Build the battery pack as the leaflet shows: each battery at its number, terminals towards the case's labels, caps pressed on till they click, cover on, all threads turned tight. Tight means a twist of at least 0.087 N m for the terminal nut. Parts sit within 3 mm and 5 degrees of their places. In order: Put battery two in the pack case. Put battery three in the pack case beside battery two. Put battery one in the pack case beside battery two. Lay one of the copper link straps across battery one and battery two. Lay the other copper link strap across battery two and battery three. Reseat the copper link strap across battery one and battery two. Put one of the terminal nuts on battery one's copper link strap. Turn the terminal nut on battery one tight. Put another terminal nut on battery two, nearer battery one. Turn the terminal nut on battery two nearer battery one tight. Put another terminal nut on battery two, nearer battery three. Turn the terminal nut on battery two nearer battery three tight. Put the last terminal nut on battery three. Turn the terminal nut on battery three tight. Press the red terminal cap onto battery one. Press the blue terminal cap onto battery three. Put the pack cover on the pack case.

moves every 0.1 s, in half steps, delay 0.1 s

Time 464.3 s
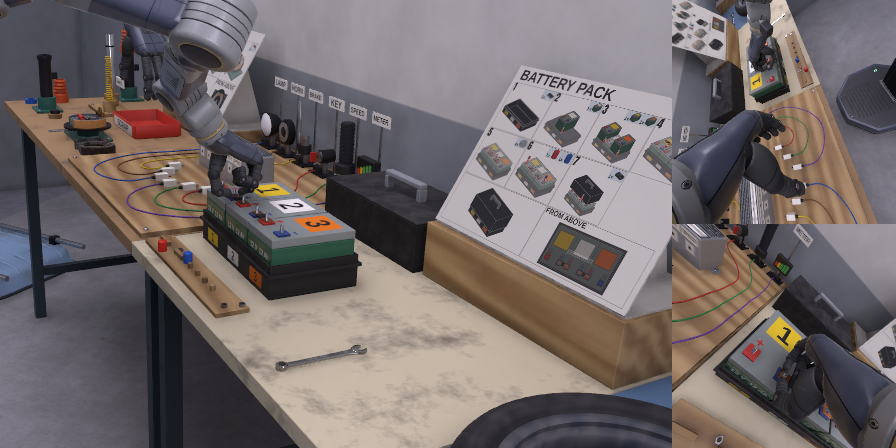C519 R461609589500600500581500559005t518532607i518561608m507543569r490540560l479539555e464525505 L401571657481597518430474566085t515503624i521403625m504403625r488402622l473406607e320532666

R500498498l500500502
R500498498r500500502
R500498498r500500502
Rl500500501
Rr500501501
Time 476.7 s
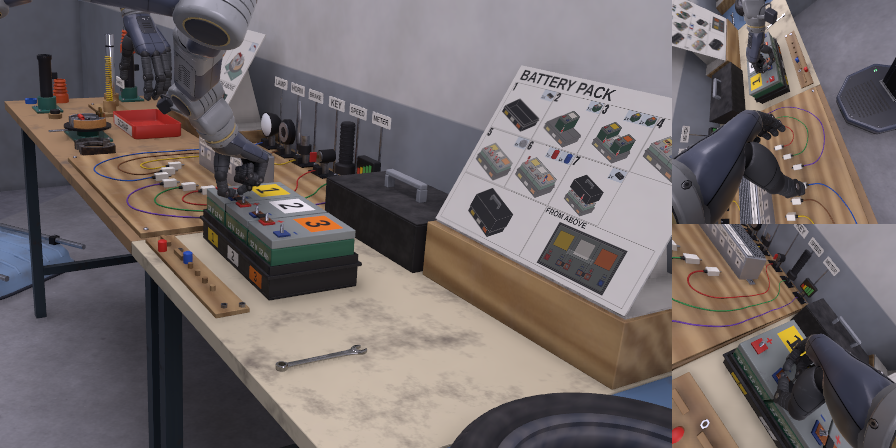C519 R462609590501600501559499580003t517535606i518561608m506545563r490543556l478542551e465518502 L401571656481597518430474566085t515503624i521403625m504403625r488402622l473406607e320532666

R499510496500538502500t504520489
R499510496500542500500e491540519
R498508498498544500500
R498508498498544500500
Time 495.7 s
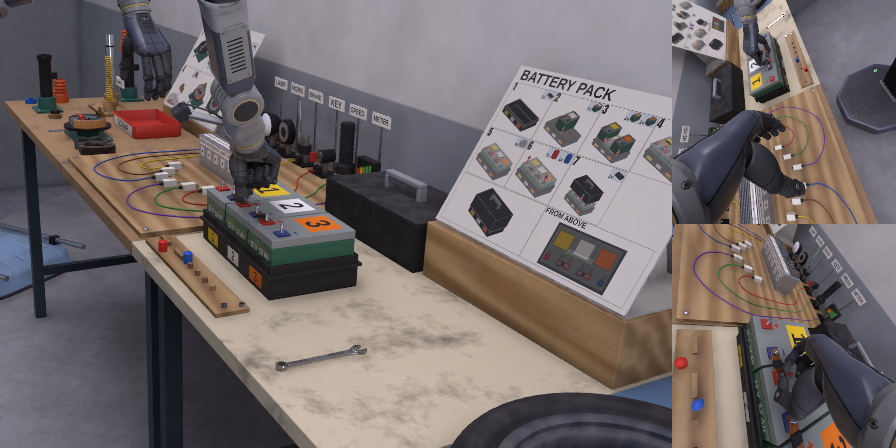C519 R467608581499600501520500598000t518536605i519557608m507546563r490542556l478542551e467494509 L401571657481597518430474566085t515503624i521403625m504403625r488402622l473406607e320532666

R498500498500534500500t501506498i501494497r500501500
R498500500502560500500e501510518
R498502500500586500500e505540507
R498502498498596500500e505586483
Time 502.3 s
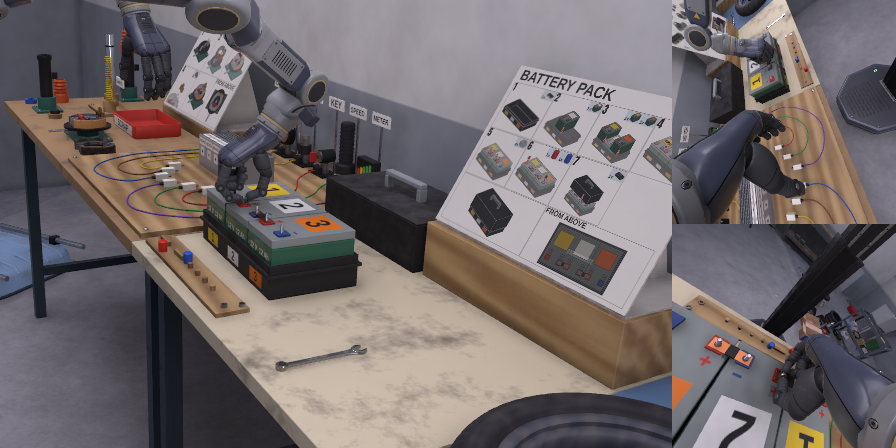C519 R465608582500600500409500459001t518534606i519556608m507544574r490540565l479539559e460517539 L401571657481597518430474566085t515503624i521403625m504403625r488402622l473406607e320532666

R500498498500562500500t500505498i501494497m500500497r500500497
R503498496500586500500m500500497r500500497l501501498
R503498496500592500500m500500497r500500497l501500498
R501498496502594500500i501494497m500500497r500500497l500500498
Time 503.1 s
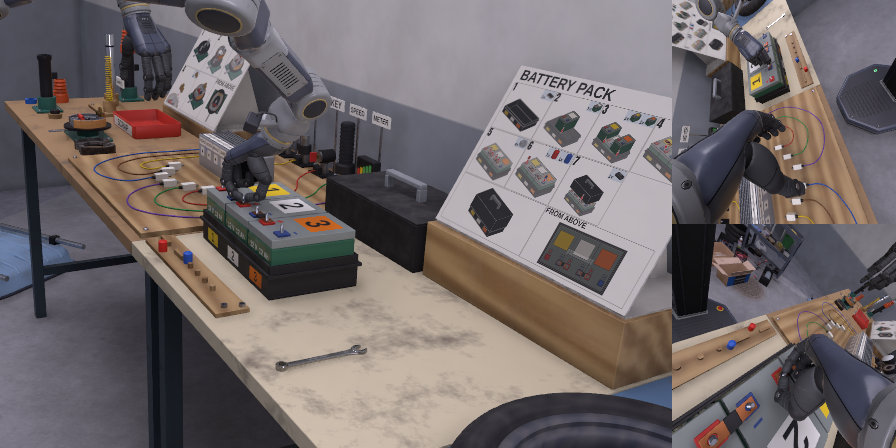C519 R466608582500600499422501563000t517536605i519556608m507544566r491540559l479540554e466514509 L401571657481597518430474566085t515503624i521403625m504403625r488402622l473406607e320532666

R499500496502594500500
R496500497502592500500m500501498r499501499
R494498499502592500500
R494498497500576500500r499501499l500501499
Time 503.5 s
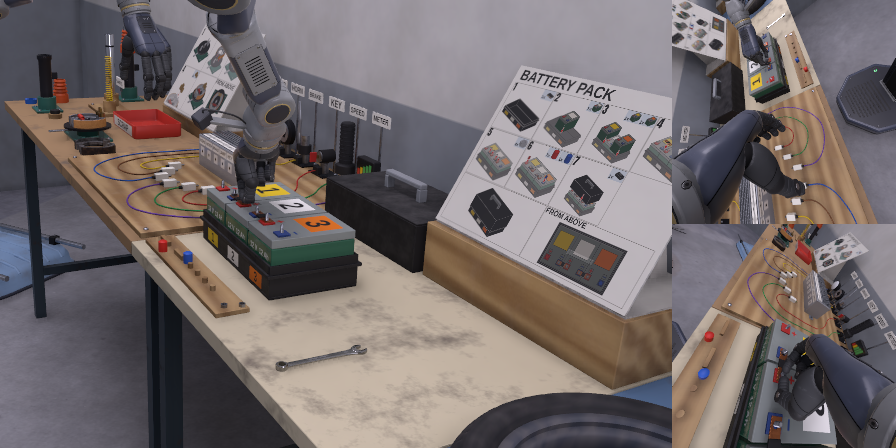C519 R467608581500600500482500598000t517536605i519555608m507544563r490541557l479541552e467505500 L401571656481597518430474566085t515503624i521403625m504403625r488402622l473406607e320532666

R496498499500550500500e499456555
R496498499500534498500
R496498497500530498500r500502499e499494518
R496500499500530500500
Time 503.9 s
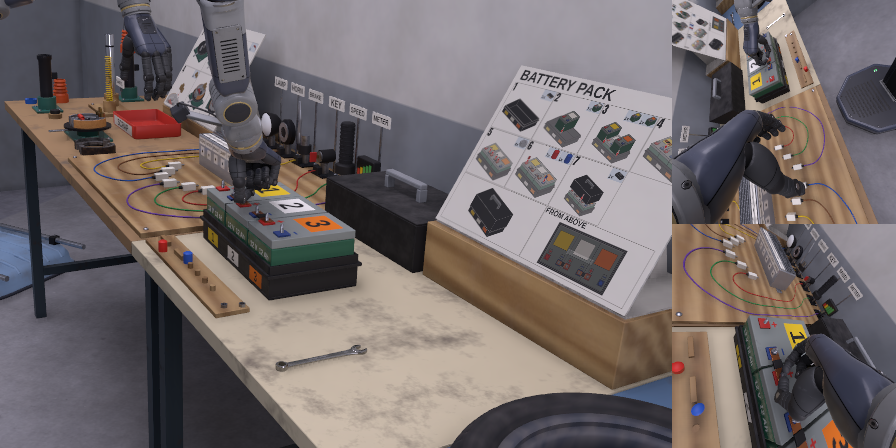C519 R467608581500600500528500596000t517535605i519556608m507545563r490542556l478542551e467494511 L401571657481597518430474566085t515503624i521403625m504403625r488402622l473406607e320533666

R496500499500530500500e500504512
R496498499500538500500e501514506
R496498499500562500500e503538492
R496500499500584498500e504582476 Le504502501
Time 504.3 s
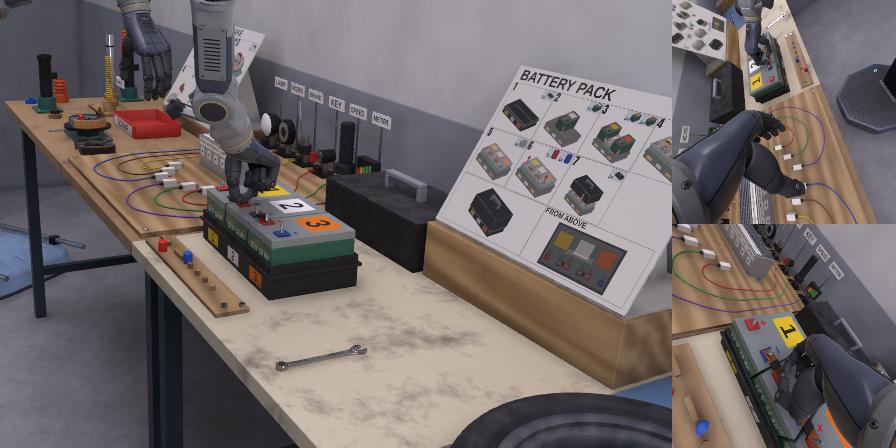C519 R467608581500600501550500587000t517535605i519556608m507545563r490543555l478542551e467495512 L401571656481597518430474566085t515503624i521403625m504403625r488402622l473406607e320533666

R494500499498592500500e497618471
R494500499498592502500
R494500499498592500500t502506499i501493496
R494500501498594498500e486564559
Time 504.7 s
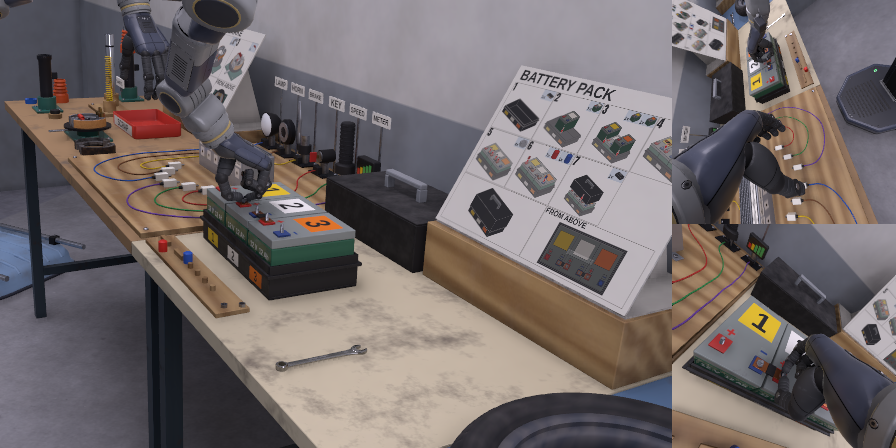C519 R466608580499600500593500538000t517535605i519556608m507545563r490543555l478542551e466515508 L401571656481597518430474566085t515503624i521403625m504403625r488402622l473406607e320532666

R494500501500594500500
R496500501500594500500e478554561
R496502501500594500500e477536567
R496502501498578500500
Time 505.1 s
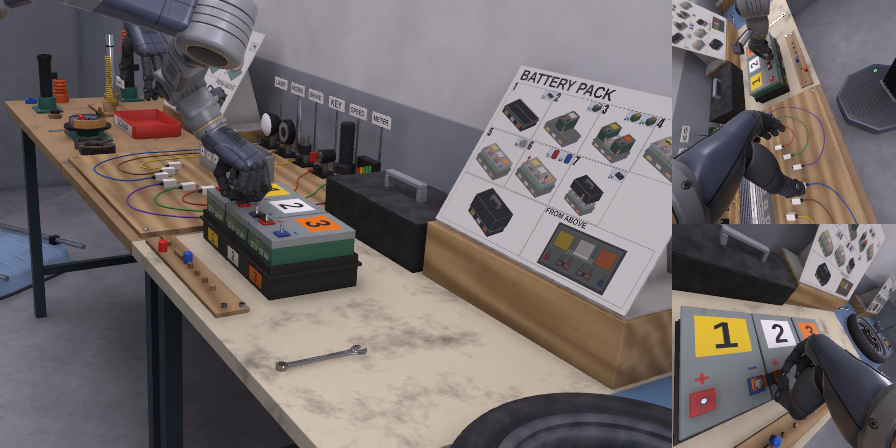C519 R466608580499600500591501460000t517536606i518556609m507545563r490543555l478542551e461529523 L401571657481597518430474566085t515503624i521403625m504403625r488402622l473406607e320533666

R496502501498542500500
hold
hold
Rt502504499
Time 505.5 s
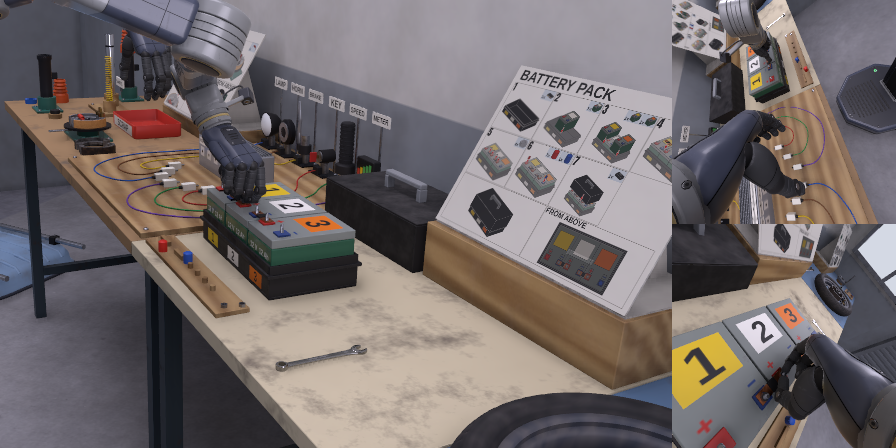C519 R465608580500600500577500436000t517536606i518556609m507545563r490543555l478542551e459532527 L401571657481597518430474566085t515503624i521403625m504403625r488402622l473406607e320532666

Rt501501499i501497498
Rt500499500i500501500
Rt500498500i500502500
Rt500497501i500503500
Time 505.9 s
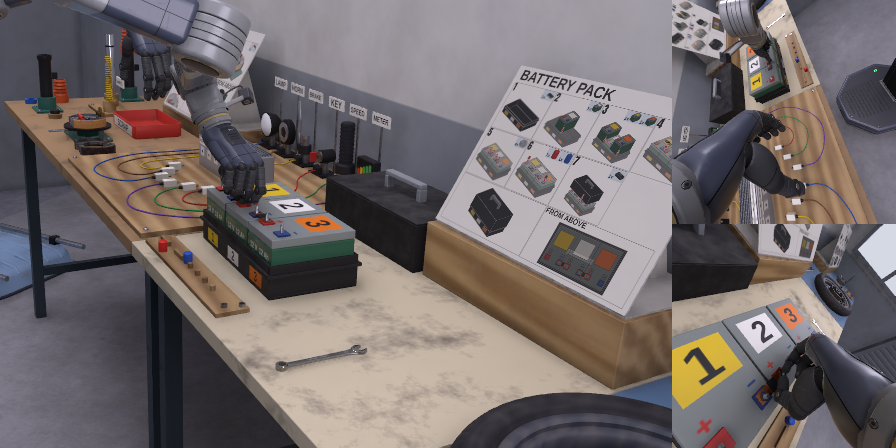C519 R465608580500600500577500436000t517536605i519557609m507545563r490543555l478542551e459532527 L401571657481597518430474566085t515503624i521403625m504403625r488402622l473406607e320532666

Rt500495501i500504500
Rt500497500i499506499m500499504r500498504l500499503
Rt500498500m500498507
R500498498500498500500t500498500m500498508r500498507l501498506
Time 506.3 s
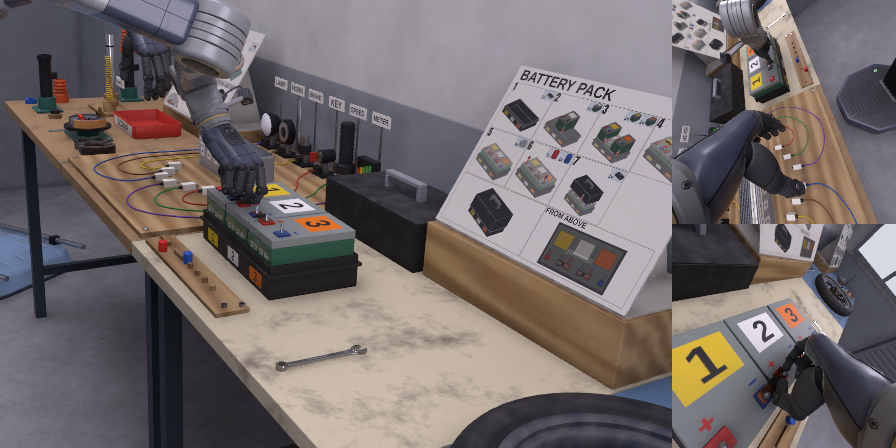C519 R465608581500600500577500436006t517532606i518561609m507544563r490543556l478542551e459532527 L401571657481597518430474566085t515503624i521403625m504403625r488402622l473406607e320532666

R502496498500466500500t500499501i500499500m499500506r500500504l500499503e513480484
R503492496502426498500i500499500m499501505r500500504l500500503
R503490496502404498500r500500502l500500502e527446444
R501492496500398500500r500500502e524438441
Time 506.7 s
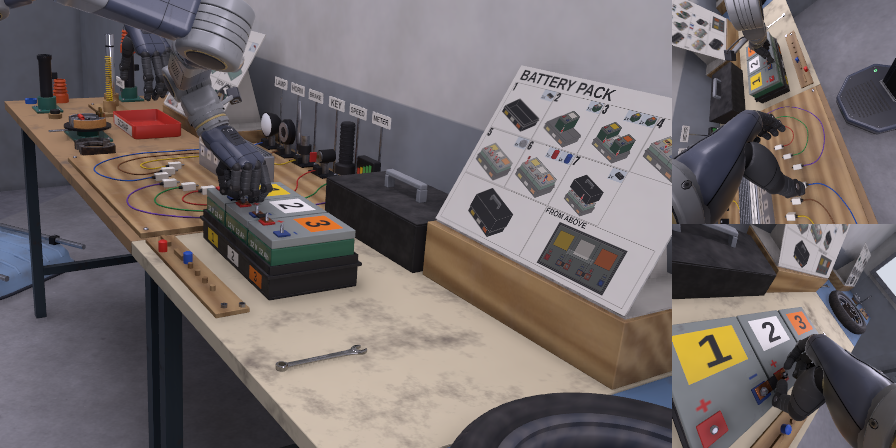C519 R466608581500600500592500460008t517531606i518563608m506543572r490541562l478540556e462528523 L401572657481597518430474566085t515503624i521403625m504403625r488402622l473406607e320533666

R501496496500398500500r500500502e519438436
R500498498500400500500l501500501
R500498500500400500500r500499501
R502498500502398502500r500499501e502448439
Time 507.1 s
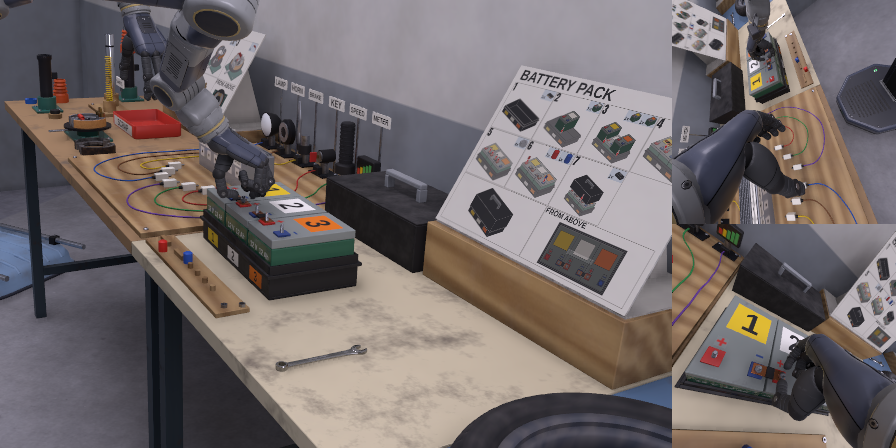C519 R466607581500600499593500536008t517531607i518564608m506543574r490541565l478540558e466515509 L401571657481597518430474566085t515503624i521403625m504403625r488402622l473406607e320532666

R502498500502398500500l500499501
R502496502502398500500
R502496502502400500500
R503496505502400500500
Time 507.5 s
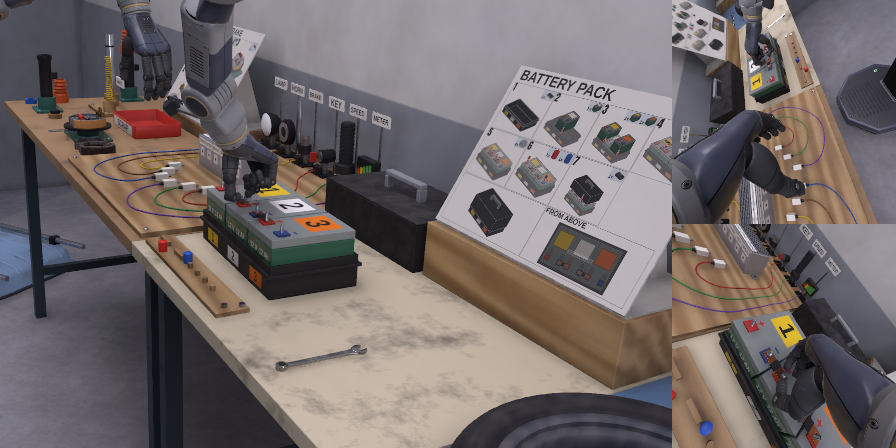C519 R466607581500600499541501591008t517531607i518564608m506543574r490540566l479539559e467501502 L401571656481597518430474566085t515503624i521403625m504403625r488402622l473406607e320533666

R501496506502398500500e500474563
R499496506502398502500e501510541
R498500500500400502500e504544525
R498500500500400500500e505568517
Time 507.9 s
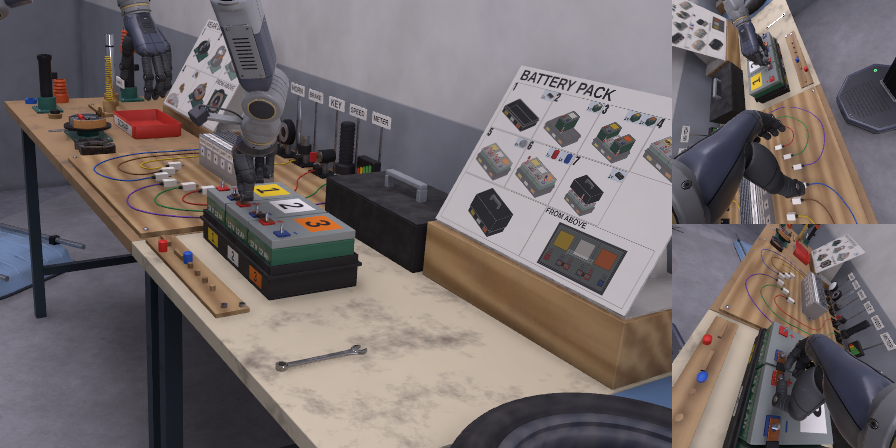C519 R466607582500600500465500594008t517531607i518564608m506543574r490540566l478539560e467494513 L401571657481597518430474566085t515503624i521403625m504403625r488402622l473406607e320532666

R496498499500398500500e500580526 Le502500500
R496500497498398500500e493582543
R496502499498400500500e485568566
R496504499498400500500
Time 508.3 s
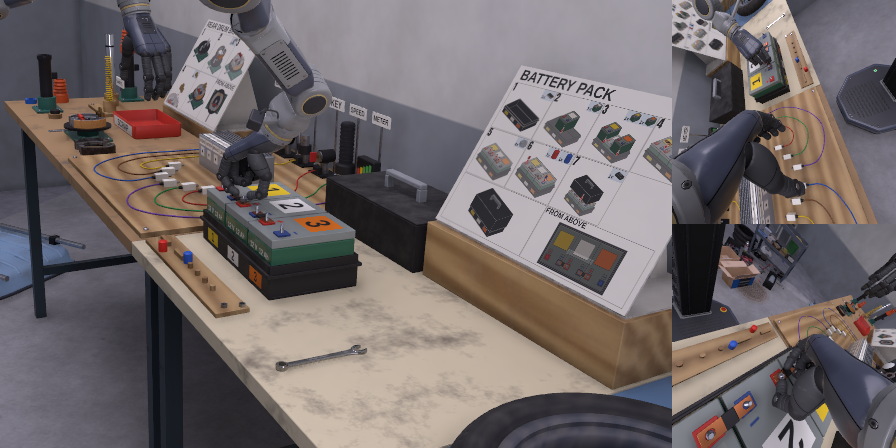C519 R466607582500600501410500543008t517531607i518564608m506543574r490540566l478539560e466509518 L401571656481597518430474566085t515503624i521403625m504403625r488402622l473406607e320533666

R494506499500398500500
R494506501500402500500
R494502501500434500500
R496500501500474500500
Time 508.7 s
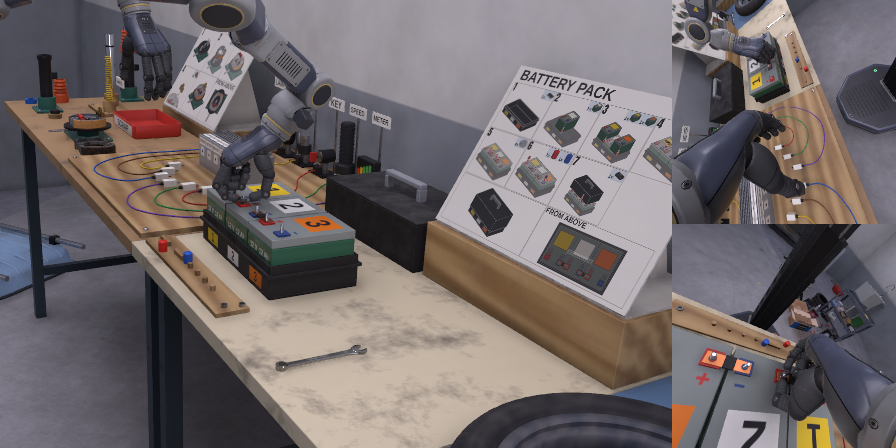C519 R466608581500600500405500469008t517531607i518564608m506543574r490540566l478539560e461516537 L401571657481597518430474566085t515503624i521403625m504403625r488402622l473406607e320533666

R498500500500494500500
hold
Rt500502500i500497500
Rt500505500i500495500
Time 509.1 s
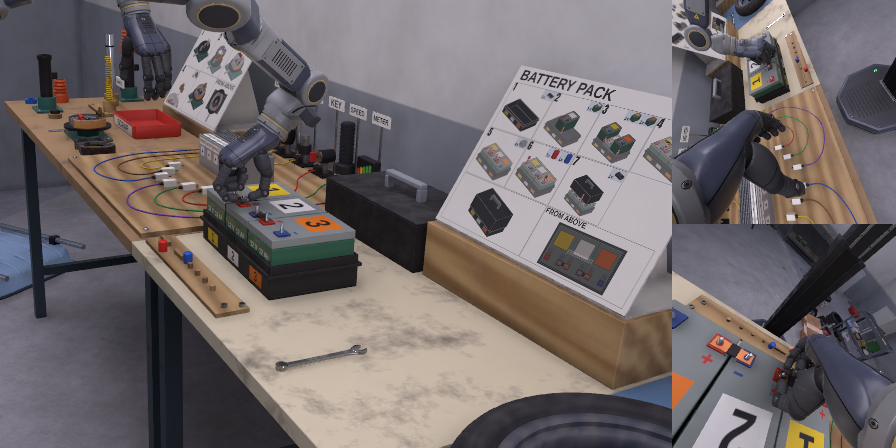C519 R465608582500600500410500457008t517531607i518564608m506543574r490540566l478539560e459516540 L401571657481597518430474566085t515503624i521403625m504403625r488402622l473406607e320533666

Ri501495500
Ri501495500
Ri501495500
Rt500496500i500495500
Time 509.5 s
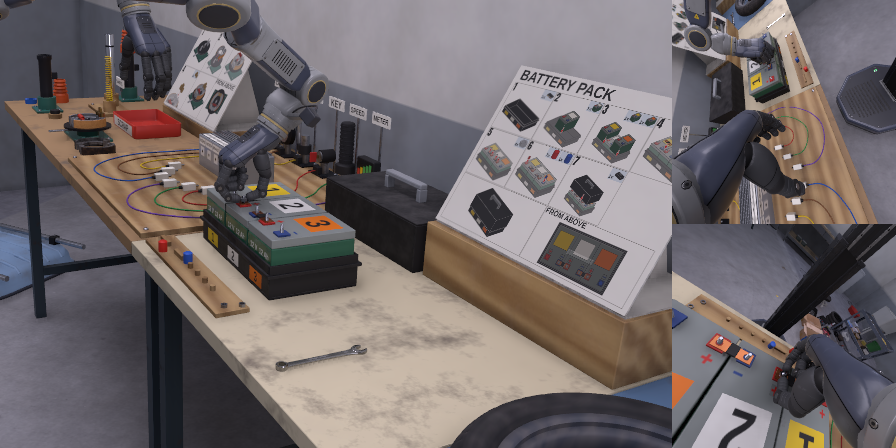C519 R465608582500600500409500458001t517535607i518559608m506543574r490540566l478539560e459516540 L401571657481597518430474566085t515503624i521403625m504403625r488402622l473406607e320533666

Rt500498499i500499499
Rt500502498i500497498m500500499r500500499l500500499
Rt501505497i501495496m500500497r500500497l501500497
Rt501505498
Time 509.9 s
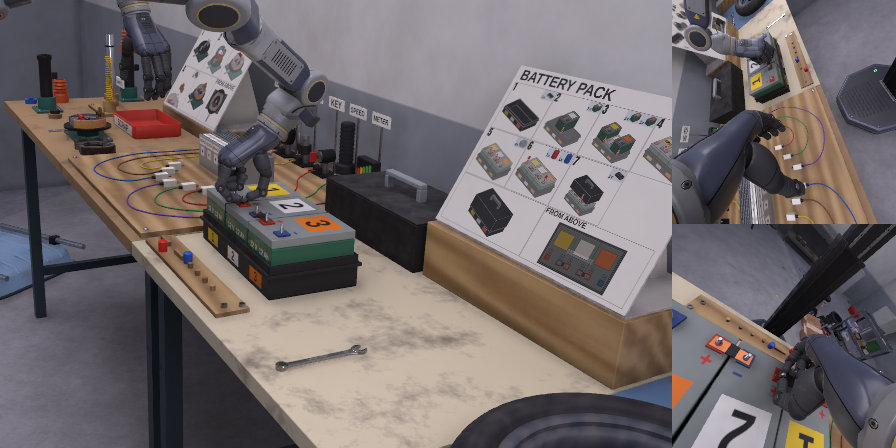C519 R465608582500600500409500458001t517534606i518557608m506543573r490540565l478539559e459516540 L401571657481597518430474566085t515503624i521403625m504403625r488402622l473406607e320533666

R498498498500504500500t501505498i501494497m500500497r500500497l501501497
R500498498500532500500m500500497r500500497l501501497
R500500498500568500500i501494497m500500497
R503500496500588500500m500500497r500500497l500500498
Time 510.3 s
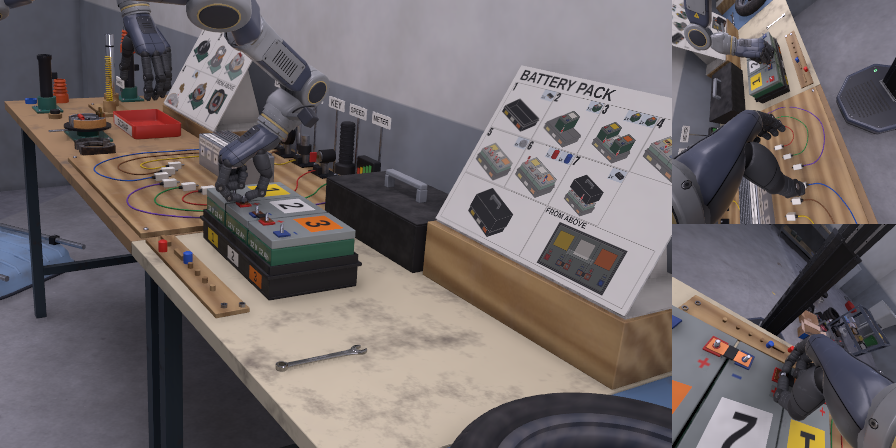C519 R465608582500600500406500467000t518536605i519556608m506544570r490540562l479540556e460516538 L401571657481597518430474566085t515503624i521403625m504403625r488402622l473406607e320533666

R503500496500592500500i501494497m500500497r500500497l500500498
R501500496502594500500m500500497l500500498
R501498496502594500500
R501498496502594500500m500500497r500501498l500501498e508478416
